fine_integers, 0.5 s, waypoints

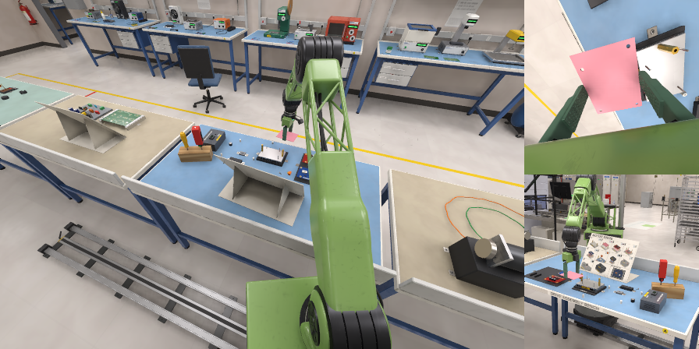R 1022 -47 112, 0 0 -100, -85 53 0, 87. Base. Camera 18 189 852, 67 -5 -74, -8 -100 0
102196,-4653,11231,15229,-27417,16,8668,0,0,0

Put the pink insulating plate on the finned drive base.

102225,-4711,11204,15229,-27424,-6,7684,-2772,-5869,1129
